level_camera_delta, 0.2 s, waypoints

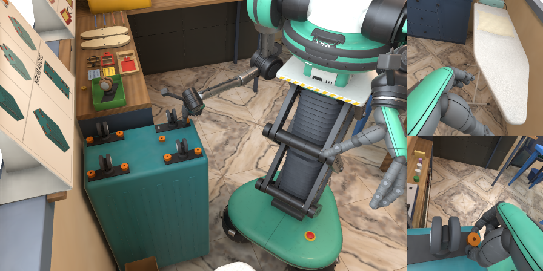R -86 834 998, -25 97 7, 24 -1 97, 14, tips 13 26 124, 15 64 126, 7 44 65, -9 41 58, -22 41 53. L 260 459 380, -67 70 -23, -51 -21 84, 96, tips 15 12 123, 21 -106 124, 4 -106 125, -13 -107 122, -28 -104 102. Base. Camera 1568, -1 68 73, 100 2 0

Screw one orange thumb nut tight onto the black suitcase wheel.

R500501501500437500504t500497500i500503500m500500501r500500501l501500500 L501500501 B500500500
